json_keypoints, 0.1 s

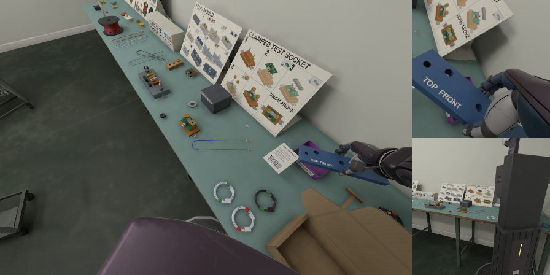R 446 -260 177, -1 -1 -100, 100 8 -1, 48, tips 13 9 105, 20 70 106, 6 70 106, -8 35 47, -18 35 43. Base. Camera 117 24 601, 50 22 -84, 40 -92 0
{"arm": {"points": [446.4, -259.2, 296.9, 411.7, -262.9, 177.1, 479.6, -257.7, 176.7], "thumb": [12.9, 9.0, 104.8], "index": [20.0, 69.7, 105.5], "middle": [5.6, 69.6, 105.7], "ring": [-8.2, 35.4, 47.4], "little": [-18.3, 34.9, 42.9]}, "base": [0.0, 0.0, 0.000]}

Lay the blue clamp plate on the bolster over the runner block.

{"arm": {"points": [447.0, -250.8, 305.1, 420.4, -251.3, 185.2, 473.5, -251.4, 185.1], "thumb": [14.9, 42.0, 96.5], "index": [18.8, 53.3, 103.3], "middle": [4.5, 52.3, 101.2], "ring": [-8.3, 35.5, 47.2], "little": [-17.8, 34.2, 43.5]}}
